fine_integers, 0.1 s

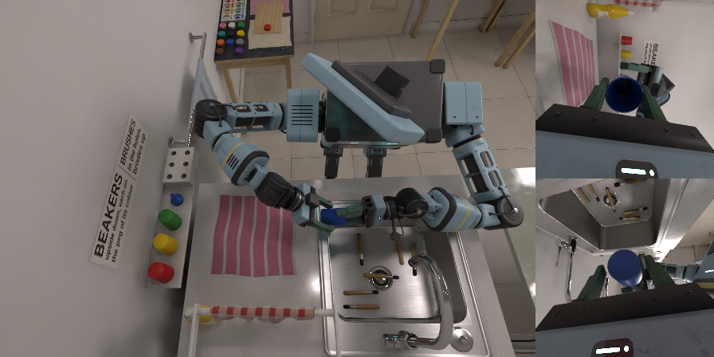R 442 -158 1113, 12 76 -64, -99 1 -17, 69. L 445 -124 1116, 26 -97 -4, -17 -9 98, 54. Base. Camera 743 -216 1975, -44 -14 -89, -9 99 -11
44173,-15783,111319,-17128,16096,6165,6891,44528,-12353,111627,16210,612,3435,5448,0,0,0

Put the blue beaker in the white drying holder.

44176,-15785,111305,-17106,16091,6196,6591,44520,-12348,111637,16207,613,3436,5151,4,1,0
